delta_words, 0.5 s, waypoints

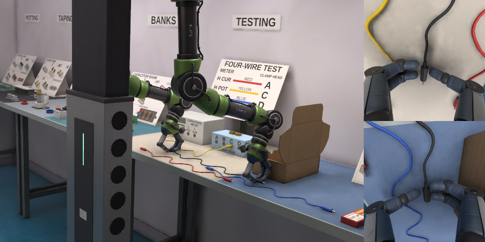R 300 529 1567, 8 99 6, 74 -10 66, 17, tips 0 -16 127, 12 18 130, -12 18 131. L -28 530 1938, 4 100 3, -75 5 -66, 18, tips 0 17 127, 12 -18 130, -12 -18 131. Base. Camera 528, 1 19 98, 100 -5 0

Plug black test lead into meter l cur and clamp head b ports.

R right 1 down 5 away 1 tipaway 0 close 5t500501503i500495500m500495500 L right 1 down 5 away 1 tipaway 0 close 6t500499503i500505500m500505500 B500500500
